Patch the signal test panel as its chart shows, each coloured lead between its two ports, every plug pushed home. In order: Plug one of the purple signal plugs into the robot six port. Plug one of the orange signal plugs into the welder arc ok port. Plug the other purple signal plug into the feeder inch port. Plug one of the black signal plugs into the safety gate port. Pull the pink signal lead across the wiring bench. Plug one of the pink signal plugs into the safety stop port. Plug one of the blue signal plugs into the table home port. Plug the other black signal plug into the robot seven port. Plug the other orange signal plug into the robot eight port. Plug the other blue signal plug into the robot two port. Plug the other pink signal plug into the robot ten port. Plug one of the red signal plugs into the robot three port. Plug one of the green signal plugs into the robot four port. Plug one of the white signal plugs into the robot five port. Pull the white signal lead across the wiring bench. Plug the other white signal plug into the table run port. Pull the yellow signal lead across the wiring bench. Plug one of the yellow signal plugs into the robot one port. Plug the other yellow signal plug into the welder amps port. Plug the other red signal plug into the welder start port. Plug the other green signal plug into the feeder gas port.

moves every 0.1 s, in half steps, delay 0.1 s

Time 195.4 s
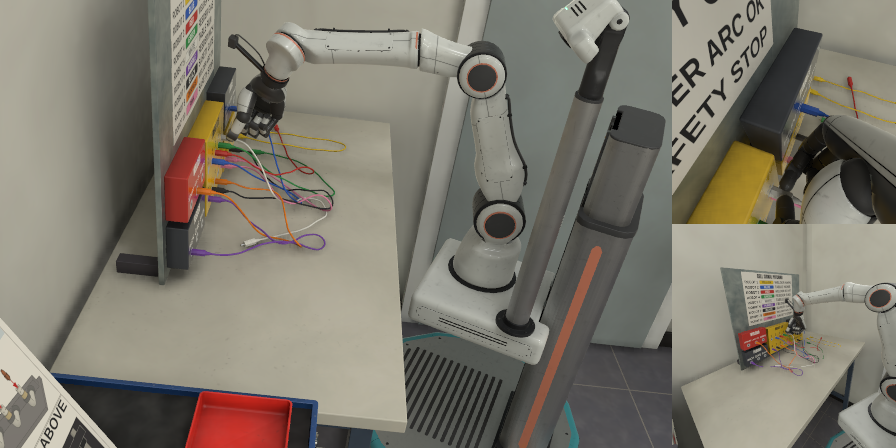C534 R456697626456582463500541591000t521553654i526579657m509564589r486561580l469560572e591630603

hold
hold
R490496497t504512494i503487493
R497496496t501500500i500499500
R499496497t500499500i500501500
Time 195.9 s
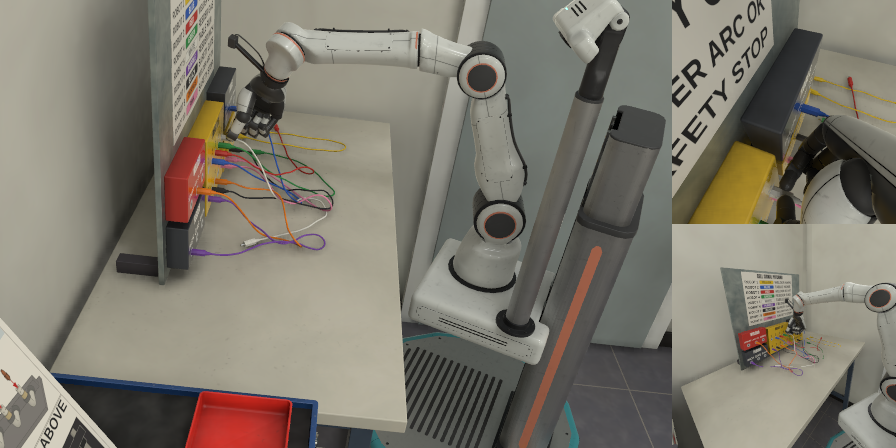C534 R456697626456582463500541591000t521553654i526580658m509564589r486561580l469560572e591630603

R502498496t500498500i499501500
R504500497t500497500i500502500
R507498499t500497500i500502500
R521490503t501494500i499508499m500499506r500497504l501497503
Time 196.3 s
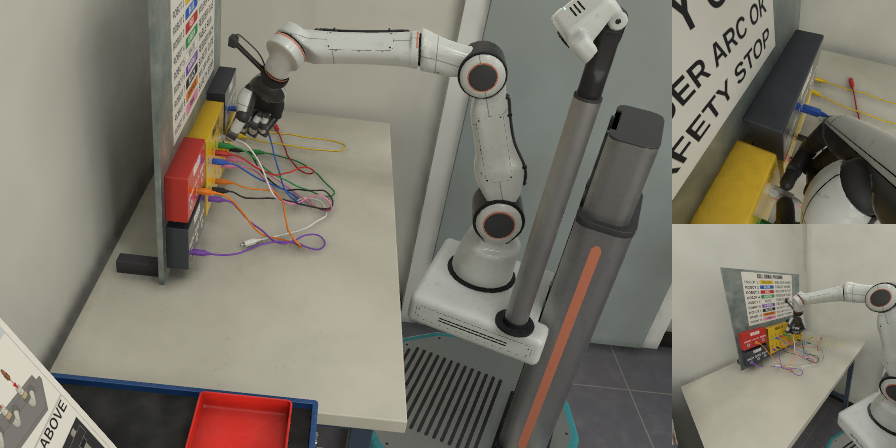C534 R456696625456582463499541591001t521551654i525582658m509564589r486561580l469560572e592629603

R538480505t503496500m500499508r500496505l500498504
R555472500502498501500i500504499m500500508r500498509l501498508
R570472490504496500500i500499500m499500508r500500506l501499506
R576480468510492498500m499499507r500500503l500500502
